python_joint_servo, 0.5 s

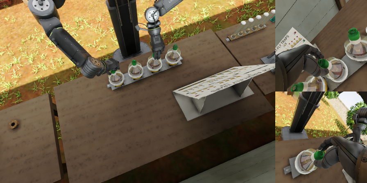R joints 84 43 -108 69 132 -78 -111, 504 -235 153, 0 0 -100, -59 81 0, 34, tips 13 16 104, 20 63 105, 5 63 105, -8 34 56, -18 33 50. L joints 87 22 -114 107 39 -68 98, 504 15 156, 1 1 -100, -100 8 -1, 35, tips 13 -15 105, 20 -63 105, 6 -63 106, -9 -34 55, -18 -33 50. Torso joints 814. Base. Camera 957 -201 841, -38 6 -92, 35 93 -8
right.servo_j([1.469, 0.742, -1.891, 1.196, 2.298, -1.364, -1.946])
right.gripper.move(0.034)
right.move_thumb(0.013, 0.016, 0.104)
right.move_index(0.020, 0.063, 0.105)
right.move_middle(0.005, 0.063, 0.105)
right.move_ring(-0.008, 0.034, 0.056)
right.move_little(-0.018, 0.033, 0.050)
left.servo_j([1.527, 0.386, -1.982, 1.869, 0.686, -1.189, 1.719])
left.gripper.move(0.035)
left.move_thumb(0.013, -0.015, 0.105)
left.move_index(0.020, -0.063, 0.105)
left.move_middle(0.006, -0.063, 0.106)
left.move_ring(-0.009, -0.034, 0.055)
left.move_little(-0.018, -0.033, 0.050)
torso.move(0.814)
base.move(0.000, 0.000, 0.000)

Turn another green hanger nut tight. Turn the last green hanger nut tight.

right.servo_j([1.470, 0.762, -1.890, 1.227, 2.295, -1.331, -1.916])
right.gripper.move(0.018)
right.move_thumb(0.013, 0.023, 0.104)
right.move_index(0.020, 0.056, 0.105)
right.move_middle(0.005, 0.057, 0.105)
right.move_ring(-0.008, 0.034, 0.055)
right.move_little(-0.018, 0.032, 0.050)
left.servo_j([1.526, 0.397, -1.982, 1.869, 0.690, -1.157, 1.696])
left.gripper.move(0.017)
left.move_thumb(0.013, -0.024, 0.105)
left.move_index(0.020, -0.054, 0.105)
left.move_middle(0.006, -0.057, 0.106)
